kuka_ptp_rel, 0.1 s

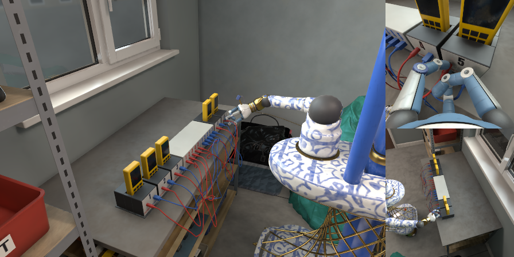R joints 97 110 85 82 135 -45 -134, 558 -306 815, 79 47 -40, 25 -83 -50, 15, tips 0 -8 142, -18 -10 95, -17 4 148. Torso joints 523. Base. Camera 64 1017 1501, 42 -78 -47, -89 -46 -4

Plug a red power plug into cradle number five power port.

GRIP(0.0)
